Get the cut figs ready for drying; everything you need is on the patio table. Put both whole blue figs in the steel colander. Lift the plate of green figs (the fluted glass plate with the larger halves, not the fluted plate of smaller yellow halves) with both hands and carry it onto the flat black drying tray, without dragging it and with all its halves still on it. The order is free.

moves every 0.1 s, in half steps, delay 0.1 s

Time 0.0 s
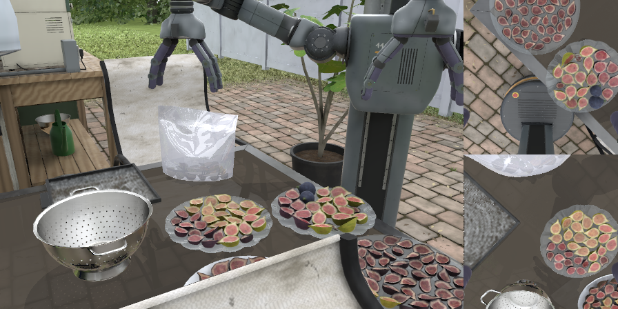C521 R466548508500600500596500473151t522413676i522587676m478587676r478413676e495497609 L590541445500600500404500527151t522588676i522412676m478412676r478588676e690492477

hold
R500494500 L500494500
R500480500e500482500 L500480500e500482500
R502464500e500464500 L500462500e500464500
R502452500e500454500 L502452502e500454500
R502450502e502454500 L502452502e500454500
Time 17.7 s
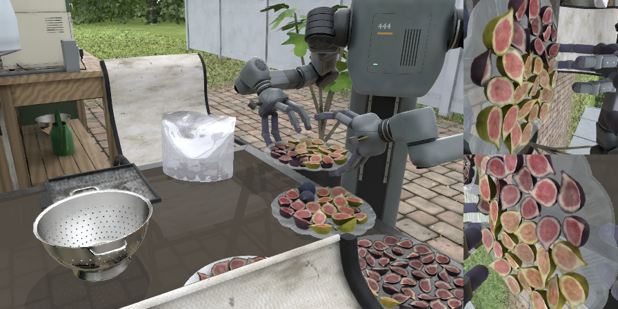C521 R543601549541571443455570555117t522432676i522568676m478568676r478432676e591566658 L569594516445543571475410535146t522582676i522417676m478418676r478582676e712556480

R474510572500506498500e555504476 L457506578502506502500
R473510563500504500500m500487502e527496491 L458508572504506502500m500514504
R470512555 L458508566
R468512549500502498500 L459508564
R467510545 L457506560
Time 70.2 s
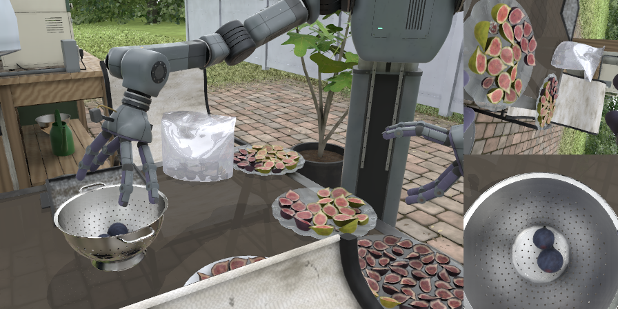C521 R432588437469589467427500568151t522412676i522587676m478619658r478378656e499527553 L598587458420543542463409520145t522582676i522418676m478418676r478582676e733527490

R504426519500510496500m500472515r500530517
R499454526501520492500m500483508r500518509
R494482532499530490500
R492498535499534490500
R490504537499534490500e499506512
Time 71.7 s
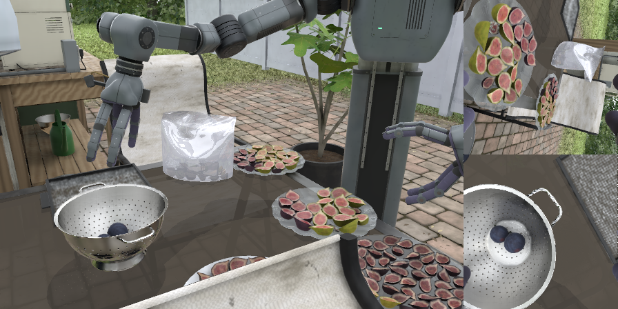C521 R427578464475596489503512599151t522412676i522587676m478588676r478412676e493523565 L598587458420543542463410520145t522582676i522418676m478418676r478582676e733527490

R488508537499534490500
R486508537499534490500
R484510536499534490500
R484512536499534490500
R482514538499534490500
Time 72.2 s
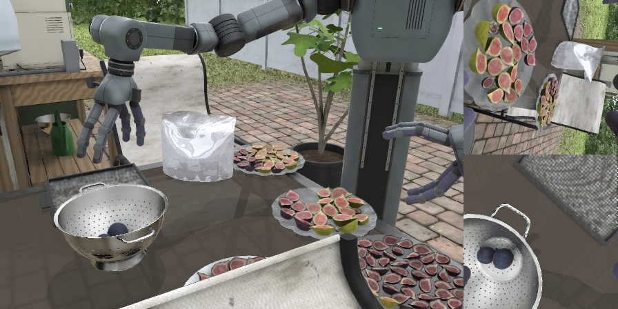C521 R424580474482598496536511593151t522412676i522587676m478588676r478412676e492522567 L598587458420543542463410520145t522582676i522418676m478418676r478582676e733527490

R479514540499534490500e500504504
R479514540499534490500e500504502
R482514538499534490500
R480512538499534492500
R480512538501534492500
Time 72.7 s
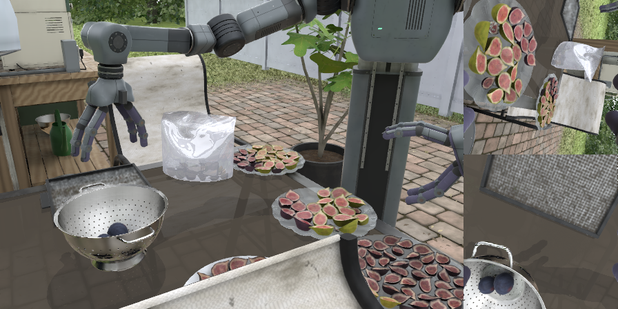C521 R419584485490600499565507576151t522412676i522587676m478588676r478412676e492523568 L598587458420543542463410520145t522582676i522418676m478418676r478582676e733527490

R480512538501534490500
R482512536499534490500
R484512532499530492500
R487510529499524494500
R490506519500516496500
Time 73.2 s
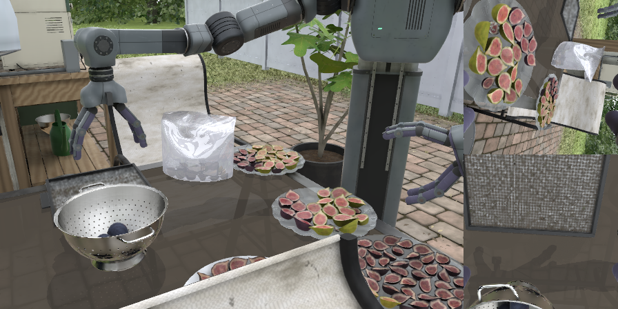C521 R414588495499600500585501552151t522412676i522587676m478588676r478412676e491521569 L598587458420543542463410520145t522582676i522418676m478418676r478582676e733527490

R495504511500508498500
hold
hold
R500500500500500500500
R500504500 L500504500
R500516500e502520498 L500516500e500512498
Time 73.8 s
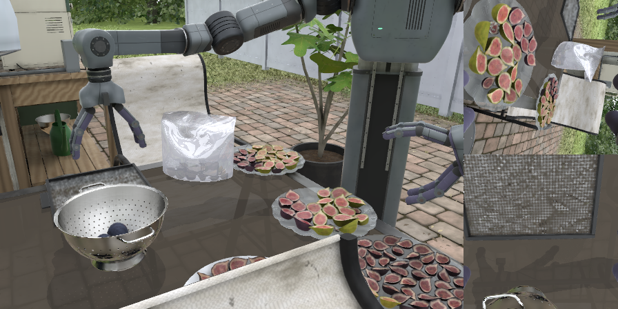C521 R413589497500600500588500547151t522412676i522587676m478588676r478412676e491521569 L598587458420543542463410520145t522582676i522418676m478418676r478582676e733527490

R500532500e502538498 L500532500e500530498
R500546500e500544500 L500544500e500542500
R500552500e500544498 L500552500e498546500
R500548500e500542498 L500548500e498544500
R500540500e500540500 L500540500e500542500
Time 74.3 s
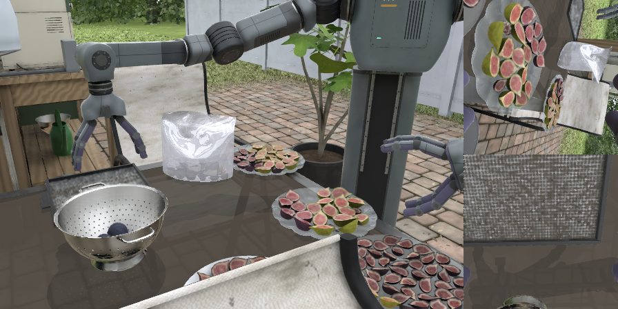C521 R413598497501600500588500547151t522412676i522587676m478588676r478412676e492530568 L598596458420543542463410520145t522582676i522418676m478418676r478582676e733535490

R500538500e500540502 L500538500e500540500
R502540500e500542500 L502542500e500542500
R500540500e500542500 L500540500e500540500
R500540500e500542500 L500540500e500542500
R500538502e500542502 L500538500e500540500
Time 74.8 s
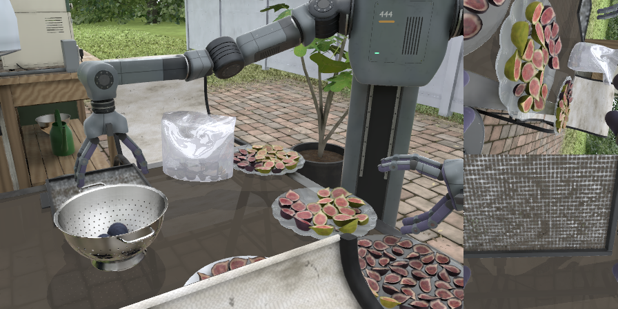C521 R413610496500600500588500548151t522412676i522587676m478588676r478412676e492541568 L598608458420543542463410520145t522582676i522418676m478418676r478582676e732547490

R500530502e498538502 L500530502e502536500
R500514500e498524502 L500516500e504522500
L500510502i500496499m500496498
Li500494499m500493498
Li500493498
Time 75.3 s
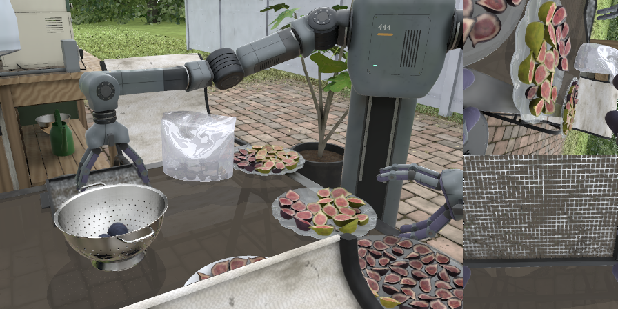C521 R413616497500600500588500548151t522412676i522587676m478588676r478412676e491549569 L598613458420543542462410521140t522582676i522423677m478423677r478582676e733554490

Li500492498m500492498
Lm500491498
Li500491497m500491497
Re495488506 Lm500490497
Li500490497m500489496
Re493482505 Li500490497
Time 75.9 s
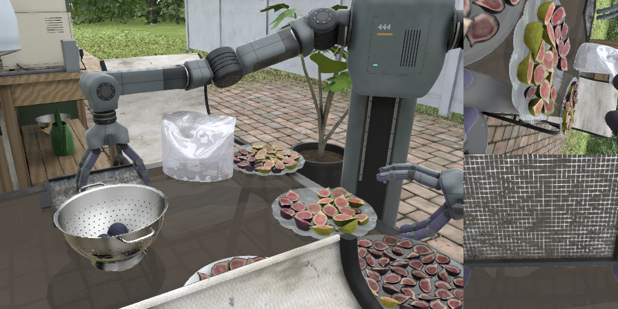C521 R413616497500600500588500548151t522412676i522587676m478588676r478412676e491548569 L598613458420543542462410521141t522582676i522421677m478422677r478582676e733553490

Re491480505 Li500490497m500489496
Li500489497m500488496
Re495486506
Lm500487496
Re494482503 Li500488496
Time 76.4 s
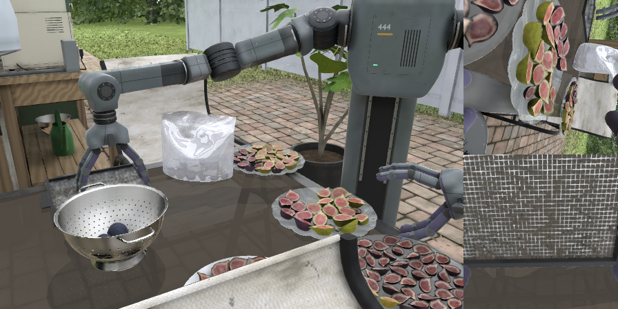C521 R413616497500600500588500548151t522412676i522587676m478588676r478412676e489543570 L598612458420543542462410521143t522582676i522420677m478420676r478582676e733553490

hold
Li500488496m500487496
hold
Li500488496m500486496
Li500487496
hold
R504502500 Li500487495
R514504502500498500500 Lm500486495
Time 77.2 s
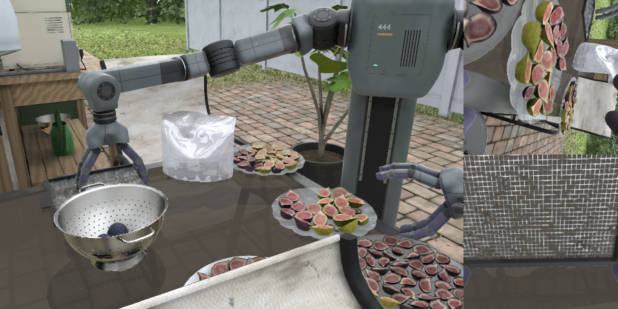C521 R413616497500600500588500547151t522412676i522587676m478588676r478412676e489541571 L597612458420543542463410521144t522582676i522419676m478419676r478582676e733554490

R530504505500496500500
R551506508500492500500
R571510512500490500500
R585514514500486500500
R592514506500482498500 Lm500485494
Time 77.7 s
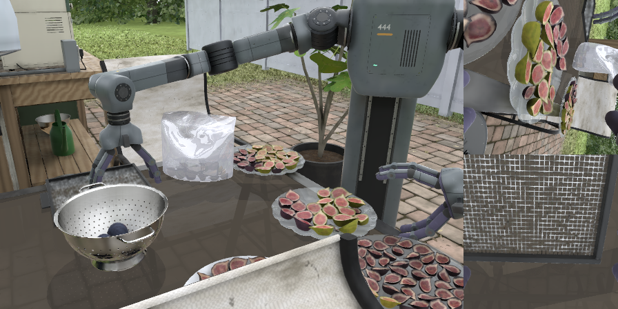C521 R424617499499600500585501552151t522412676i522587676m478588676r478412676e487541583 L597612458420543542463410521144t522582676i522419676m478419676r478582676e733554490

R593516494500480498500 Li500487495
R587518482500476498500
R576520468500472498500
R567520459500470496500 Lm500485495
R561520455500470498500 Li500487496
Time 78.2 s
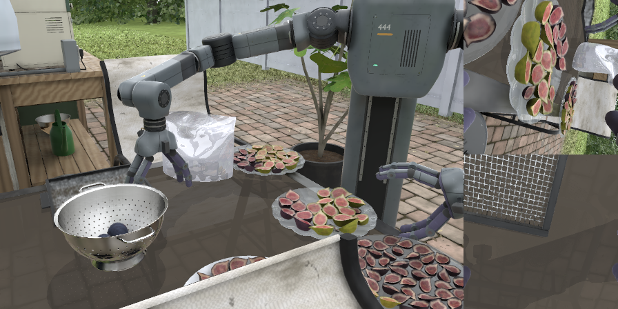C521 R447622496499600500573501569151t522412676i522587676m478588676r478412676e486537593 L597612458420543542463410521145t522582676i522418676m478419676r478582676e733554490

R555518456500472500500
R549516461500476500500
R534514464500482498500
R510514469500490500500
R493512471500496500500 Lm500485494
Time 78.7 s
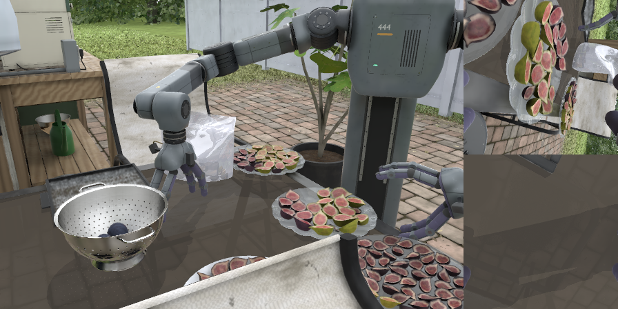C521 R461626485500600500554500584151t522412676i522587676m478588676r478412676e488544586 L597612458420543542463410521145t522582676i522418676m478418676r478582676e733554490

R487508474
R487502476
R484500478
R487500476
R487502476
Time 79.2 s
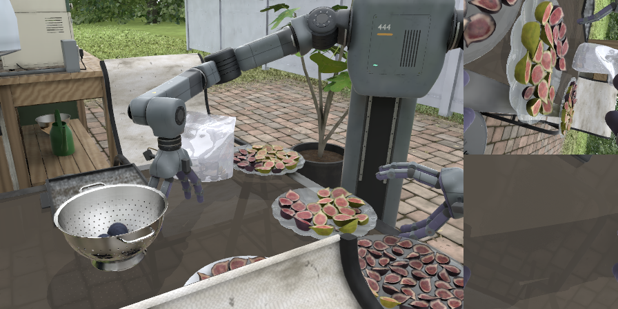C521 R458628479500600500553500585151t522412676i522587676m478588676r478412676e490548579 L597612458420543542463410521145t522582676i522418676m478419676r478582676e733554490

R487502476
R487500476
R487500476
R487500474 Lm500484494
R487502476
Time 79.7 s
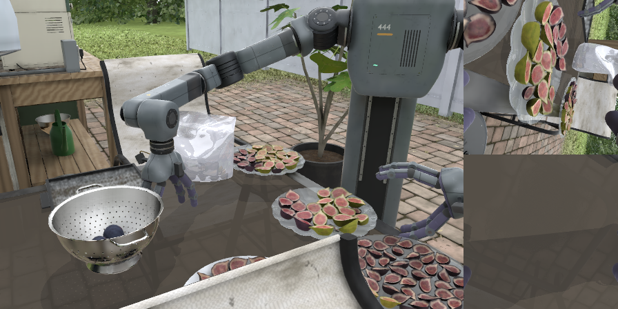C521 R454628473500600500553500585151t522412676i522587676m478588676r478412676e492550571 L597612458420543542463410521145t522582676i522418676m478418676r478582676e733554490

R488500481
R495498489
R504496504
R512492521
R518484540500502500500
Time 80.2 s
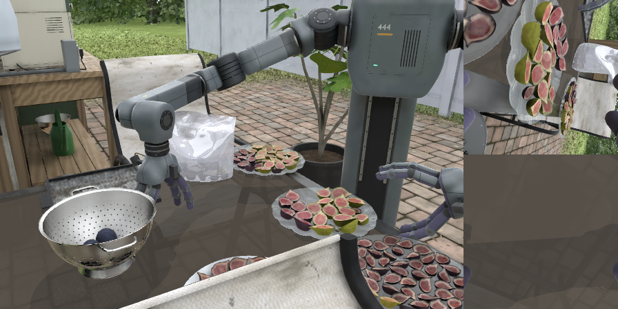C521 R452627469500600500553500585151t522412676i522587676m478588676r478412676e492551567 L597612458420543542463410520145t522582676i522418676m478418676r478582676e733554490

R506478551500508500500
R475476558500520500500
R449478557500528498500
R436480553502530498500 Lm500484495
R428486548502530498500
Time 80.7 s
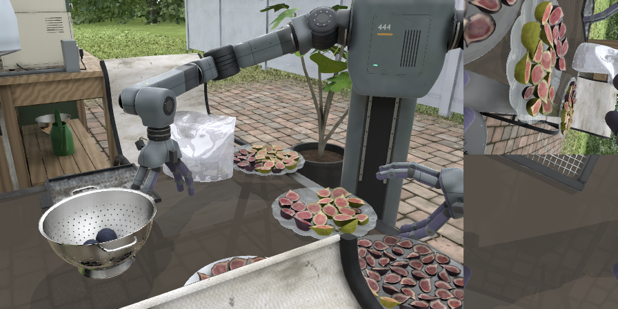C521 R449622483499600499563501577151t522412676i522587676m478588676r478412676e488545581 L597612458420543542463409521145t522582676i522418676m478418676r478582676e733554490

R423490542500530498500
R416494533500528500500 Li500488495m500484494
R413502524500526500500
R416506517500522500500
R422508511502518502500
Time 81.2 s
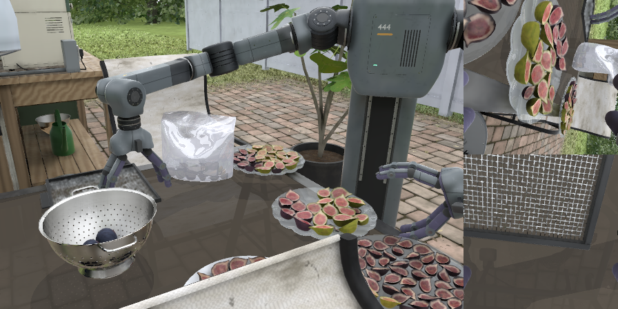C521 R428619494501600499582500557151t522412676i522587676m478588676r478412676e488543581 L597612458420543542463410521145t522582676i522418676m478418677r478582676e733553490

R439506507502514502500
R461504504500510502500
R478502502
R490502499502502504500 Lm500483493
Li500489496
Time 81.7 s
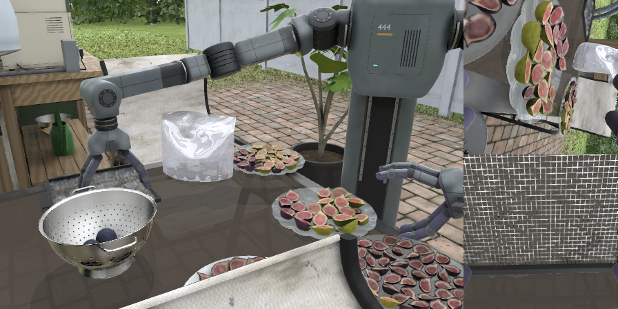C521 R414621497501600499588499547151t522412676i522587676m478588676r478412676e489543570 L597612458420543542462410521145t522582676i522418675m478419677r478582676e733553490

hold
hold
Lm500483493
Li500489497
R500502496
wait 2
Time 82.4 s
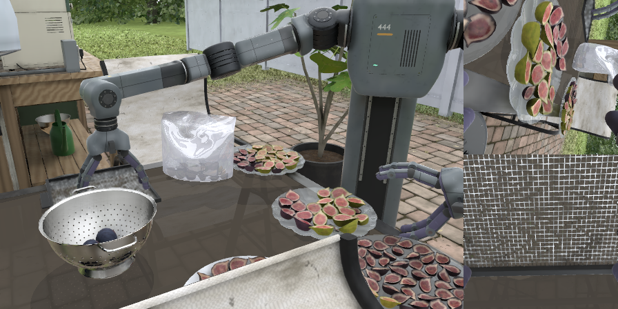C521 R413621497500600500588500547151t522412676i522587676m478588676r478412676e489543570 L597612458420543542463410521145t522582676i522418676m478418676r478582676e733553490

hold
R500508498
R500518498
R500530500500500498500
R500536498
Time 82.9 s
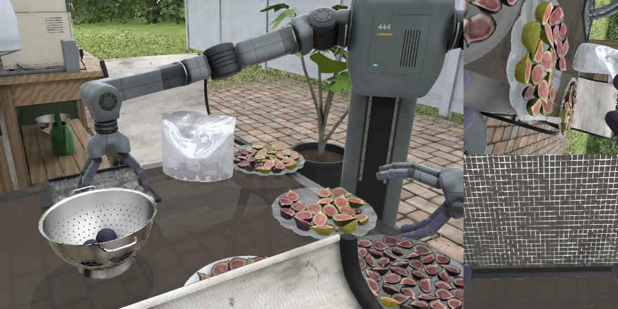C521 R413623496500600500588500547151t522412676i522587676m478588676r478412676e490543569 L597612458420543542463410521145t522582676i522418676m478418676r478582676e733553490

R505530491
R508520487500498500500
R516510486500494500500 Li500489496
R524504483500490500500
R530500483500484500500
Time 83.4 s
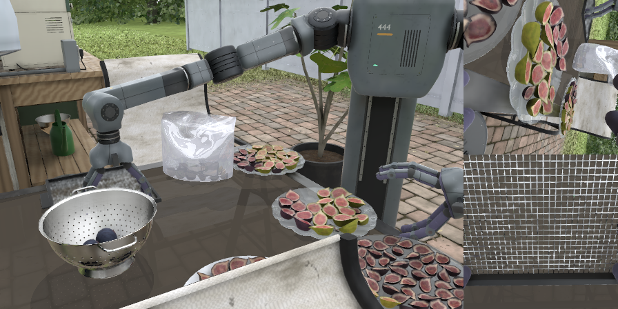C521 R416629494501600500587500550151t522412676i522587676m478588676r478412676e491545566 L597612458420543542462410521145t522582676i522418676m478418676r478582676e733553490

R536500484500480500500
R540500484500478500500
R542500487500476500500r500501500
R544500489500476498500
R545500491500478498500 Lm500483494
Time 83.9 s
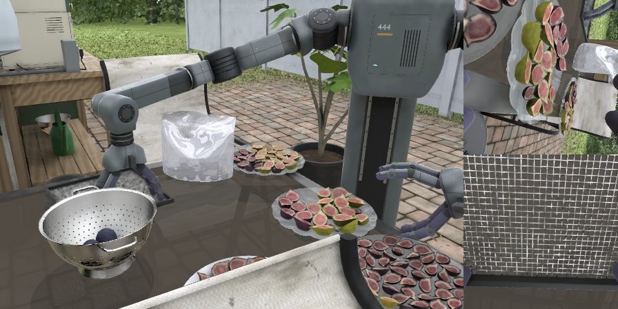C521 R426629490500600500575500566151t522412676i522587676m478588676r478412676e490547573 L597612458420543542462410521145t522582676i522418676m478418676r478582676e733553490

R545500493500478498500
R545500495500478500500
R547500495500478500500
R549502495500476498500
R549502497500476498500
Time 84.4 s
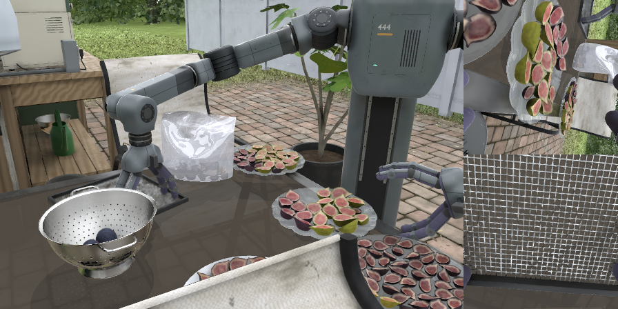C521 R438629489499600500560500580151t522412676i522587676m478588676r478413676e489546580 L597612458420543542462410521145t522582676i522418676m478418676r478582676e733553490

R551500498500478498500
R555500498500478498500r500500501
R559500499500478498500
R563500497500480500500
R565502495502482500500 Li500490496
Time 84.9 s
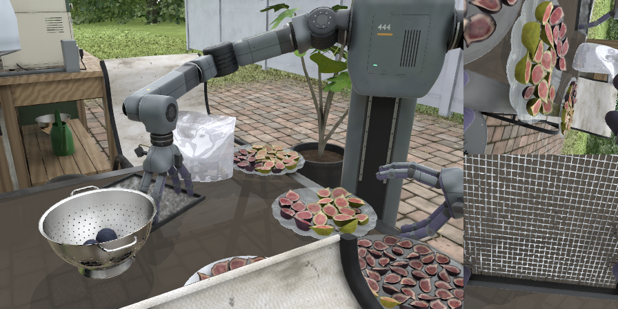C521 R453629489500600499542500591151t522412676i522587676m478588676r478412676e488543587 L597612458420543542462410521145t522582676i522418676m478418676r478582676e733553490

R565502493502484498500
R565502491500488498500
R564500487500492498500
R564500485500494498500r500500499
R564500485r500500499 Li500490497
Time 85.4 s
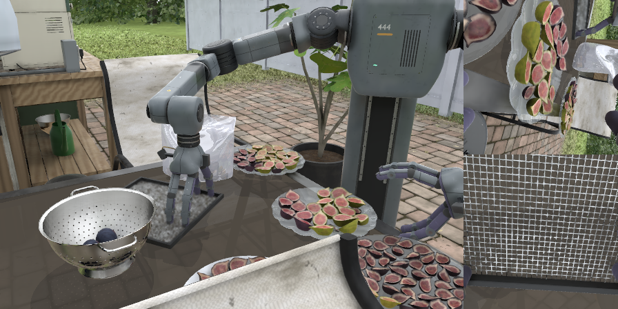C521 R471629486500600500532500595151t522412676i522587676m478587676r478413677e487542589 L597612458420543542462410521145t522582676i522418675m478418676r478582676e733553490

R562500485500496500500
R562500485
R562500485
R558502484502498498500
R550502485r500499500
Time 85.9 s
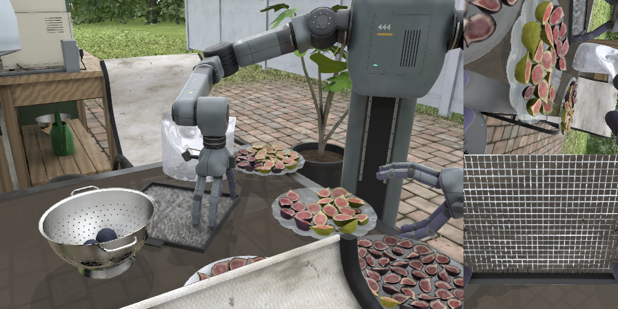C521 R488628483500600500530500595151t522412676i522587676m478587676r478413676e488544588 L597612458420543542462410521145t522582676i522418676m478418676r478582676e733553490

R535500490500498500500
R521500494 Li500491497
R508500497
hold
R500502498
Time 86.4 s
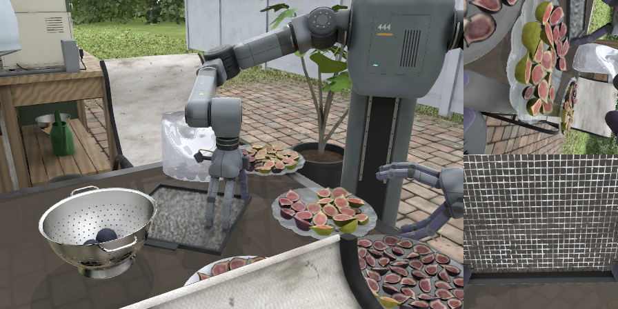C521 R495628481500600500529500596151t522412676i522587676m478587676r478412676e489547585 L597612458420543542462410521145t522582676i522418676m478418676r478582676e733553490

hold
R500500498t500505500i500496500m500495500r500504500
R498490500t500512500i500488500m500488500r500512500 L504508502
R496476502t500512500i500488500m500488500r500512500 L504498502
R495456506498496498500t500509500i500489500m500489500r500511500 L506480505
R499438510494490497500t500506500i500496500m500496500r500504500 L505464507
R506428519489482495500t500505500i500496500m500495500r500504500 L497452510i500504501m500502500
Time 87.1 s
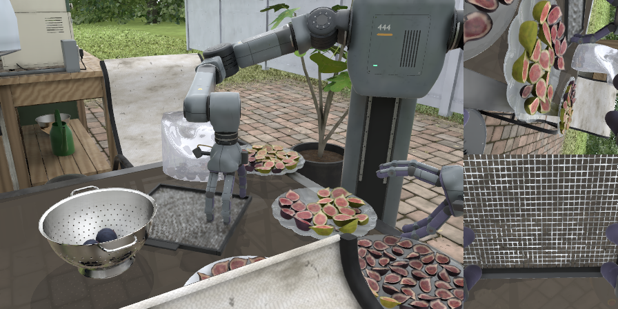C521 R494623481501600499528500596129t522425676i522574676m478574676r478426676e488544587 L598610458420543542462410520151t522582676i522411674m478407673r478582676e734553490

R515430526485474492500t500505500i500496500m500496500r500504500 L488450513i500508503m500513505
R521448525483470492500t500500499r500504500 L474458513m500514505
R526468517481468492500t500501500r500503500 L464470512
R529484513481468490500t500499500i500496500m500496500r500503500 L467480508m500505501
R529490511481470490500t500506501i500488501m500487501r500512501 L479488506i500501500m500502501
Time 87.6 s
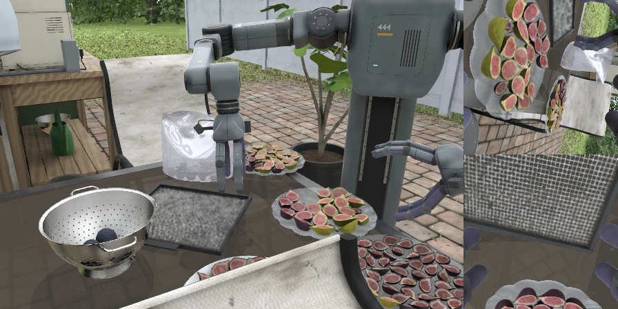C521 R499608486507599486505514599119t522430676i522569676m478569676r478431676e486527600 L593599461420543542462410520146t522582676i522417676m478416675r478582676e735550489

R529492511481470490500t500501500i500497500m500497500r500503500 L492494503
R529492511481470492500i500503500m500504500r500498500 L498498502
R529492511481470492500r500494499
R529492511481468490500
R527492511481468490500
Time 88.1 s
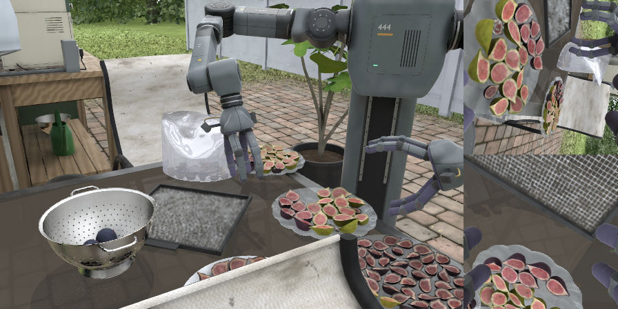C521 R507605488521594473478532592115t522432676i522566676m478567676r478434676e487511607 L590597462420543542463410520145t522582676i522418676m478418676r478582676e733550488

R527492509481470492500
R529492509481470492500
R529492509481470490500
R529492509481470490500
R527492509481468492500
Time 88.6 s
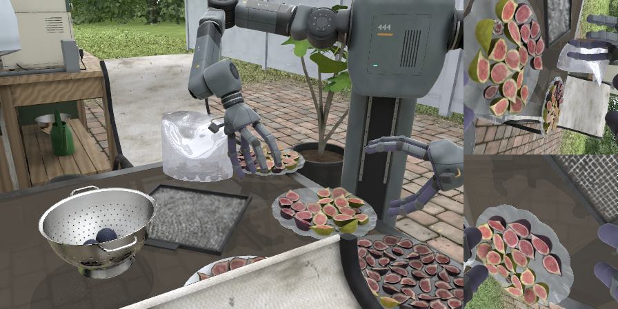C521 R516602491537586465456549575116t522432676i522567676m478568676r478432676e489504612 L590597462420543542463409520145t522582676i522418676m478418676r478582676e733550488

R529492509481468492500
R531492510483470492500
R529492509481470492500
R529494509481470492500
R525502507485472492500
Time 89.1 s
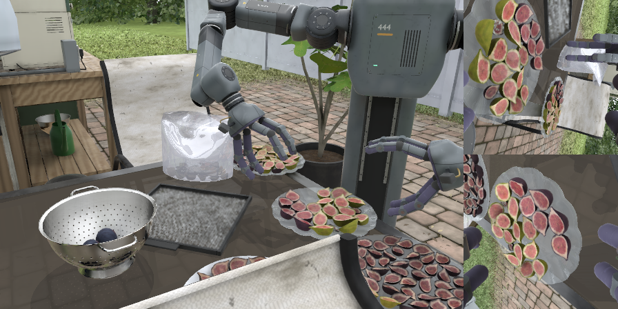C521 R524599493554576464442564550116t522432676i522567676m478568676r478432676e490505614 L590597462420543542463410520145t522582676i522418676m478418676r478582676e733550488

R520510504487478494500
R512518503492488497500
R504522502
R500516502
hold
